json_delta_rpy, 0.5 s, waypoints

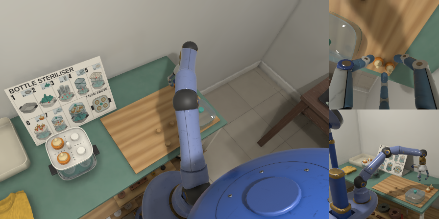R 552 -309 132, 0 0 -100, 100 -7 0, 51, tips 0 -34 146, 29 17 146, -29 17 146. Base. Camera 4 348 1111, 38 -42 -82, -57 -81 14

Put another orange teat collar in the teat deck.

{"arm": {"position": {"x": 3.3, "y": -70.9, "z": -44.9}, "rotation": {"roll": -0.6, "pitch": -0.4, "yaw": 3.0}, "thumb": {"thumb_x": 0.0, "thumb_y": -0.1, "thumb_z": 0.0}, "index": {"index_x": -0.4, "index_y": 0.1, "index_z": -0.1}, "middle": {"middle_x": -0.1, "middle_y": 0.1, "middle_z": 0.0}}, "base": {"forward": 0.1, "left": 0.2, "turn_left": 0.0}}
